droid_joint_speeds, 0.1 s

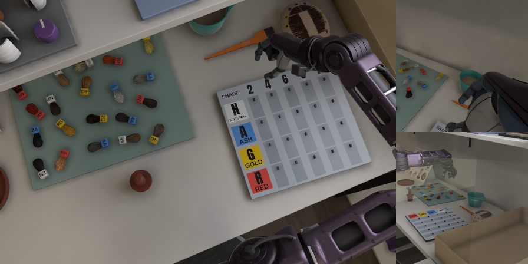R joints 38 106 -39 101 125 -51 12, 407 -406 260, 1 49 -87, 99 -14 -7, 21, tips 13 15 105, 13 61 105, 5 36 62, -9 33 55, -18 33 50. Torso joints 601. Base. Camera 177 -104 1130, 20 -12 -97, -52 -85 0

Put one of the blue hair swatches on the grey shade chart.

[-0.24, -0.55, 0.38, -0.17, -0.29, -0.05, 0.80, 0.78, -0.010, -0.046, 0.010, -0.011, 0.047, 0.010, 0.000, 0.000, 0.000, 0.000, 0.000, 0.000, 0.000, 0.000, 0.000, 0.000, 0.000, 0.000, 0.00]
